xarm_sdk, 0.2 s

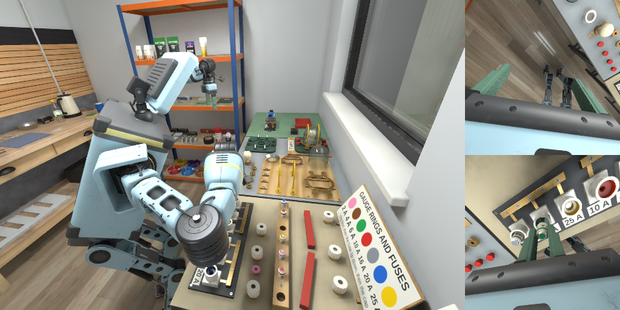R 356 -292 939, 1 0 -100, -79 -61 0, 19. L 479 282 1157, 0 0 -100, 0 -100 0, 110. Base. Camera 164 -874 1461, 30 83 -47, 93 -37 -6
right.set_servo_cartesian([356.4, -291.6, 939.5, -179.7, -0.3, -52.2])
right.set_gripper_position(150)
left.set_servo_cartesian([478.6, 282.0, 1156.8, 180.0, 0.0, 0.1])
left.set_gripper_position(850)
base.move(0.0, 0.0, 0.0)

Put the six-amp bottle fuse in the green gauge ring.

right.set_servo_cartesian([356.4, -291.6, 936.0, -179.7, -0.3, -52.2])
right.set_gripper_position(3)
base.move(-0.1, 0.0, 0.0)
